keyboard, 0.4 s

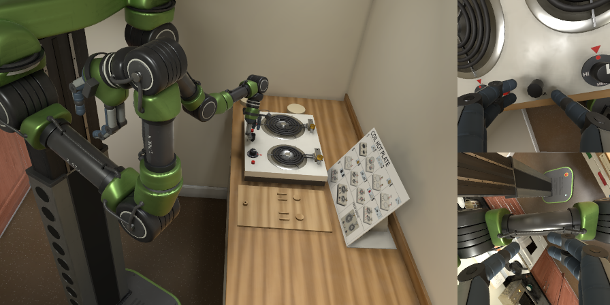R -237 452 658, -41 88 24, 75 47 -46, 40, tips 0 -29 145, 12 28 146, -12 28 146. L 181 1067 1523, 15 97 18, -39 22 -89, 50, tips 0 34 145, 12 -33 146, -12 -33 147. Base. Camera 2049, 4 62 79, 100 -6 0

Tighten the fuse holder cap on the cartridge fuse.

L> a85 r41 w2 i15 e1 l7
